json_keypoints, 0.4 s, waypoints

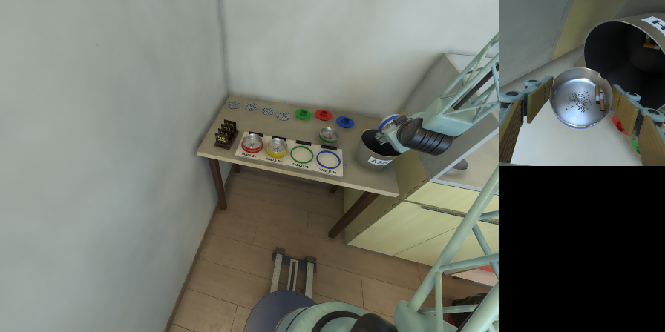R 829 -197 205, 81 -20 -55, -30 67 -68, 99. Base. Camera 53 230 758, 60 16 -79, 26 -97 0
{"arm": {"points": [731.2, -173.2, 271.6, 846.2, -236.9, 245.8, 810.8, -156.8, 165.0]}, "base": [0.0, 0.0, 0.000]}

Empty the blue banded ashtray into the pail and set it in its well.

{"arm": {"points": [716.6, -167.4, 230.4, 823.8, -242.3, 216.9, 831.3, -145.6, 169.8]}}
